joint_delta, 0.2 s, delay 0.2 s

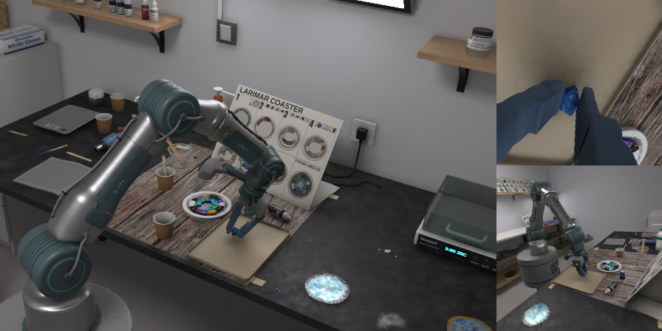R joints 38 39 93 19 61 -47, 500 -278 35, 1 35 -94, 4 94 35, 17. Torso joints 45. Base. Camera -878 -606 1034, 85 18 -49, 24 -97 5

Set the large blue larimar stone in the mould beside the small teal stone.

R426509458443539419497 B500500500
